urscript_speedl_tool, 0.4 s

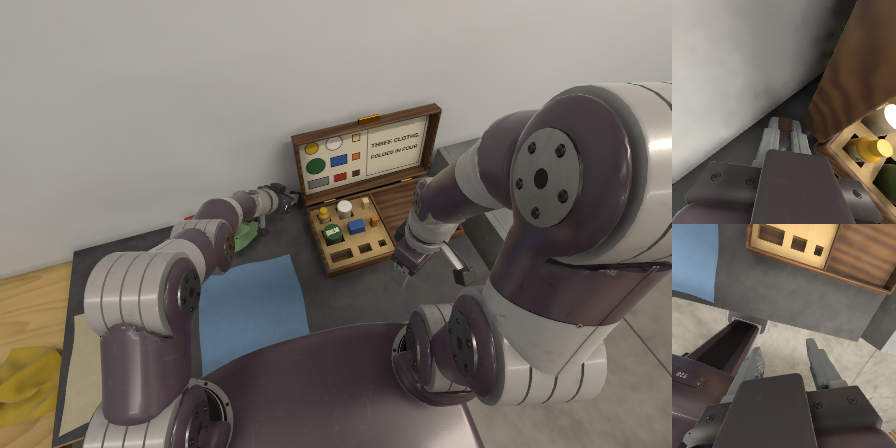R 146 578 267, 0 100 1, 72 -1 70, 61. L -138 785 602, 37 67 64, 86 0 -51, 17. Base. Head -14 57. Camera 834, 0 84 54, 100 0 0

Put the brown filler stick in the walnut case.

speedl(in_tool([0.000, 0.000, 0.000, 0.00, 0.00, 0.00]), a=5) # right
rq_move(89) # right
speedl(in_tool([0.008, 0.001, -0.098, 0.00, 0.00, 0.00]), a=5) # left
rq_move(221) # left
set_base([0.000, 0.000, 0.000])
set_head([0.00, 0.00])
